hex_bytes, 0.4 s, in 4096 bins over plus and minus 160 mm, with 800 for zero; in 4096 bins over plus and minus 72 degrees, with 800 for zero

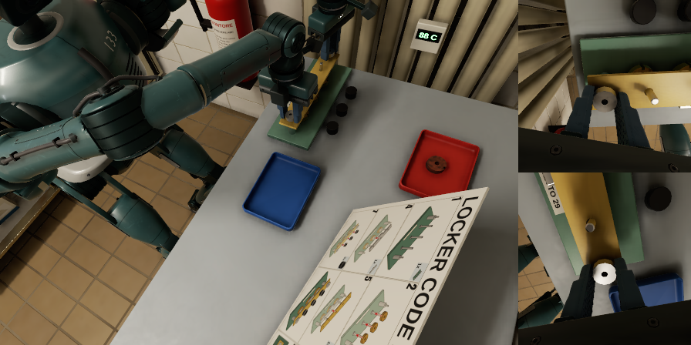R -10 577 481, 0 100 0, 86 0 -51, 24. L 96 577 674, -1 100 1, -71 0 -71, 25. Base. Camera 655, -12 86 50, 99 14 0

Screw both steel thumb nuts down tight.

8018018008097FB7A0AC97FF8008008048077A6ACF800800800
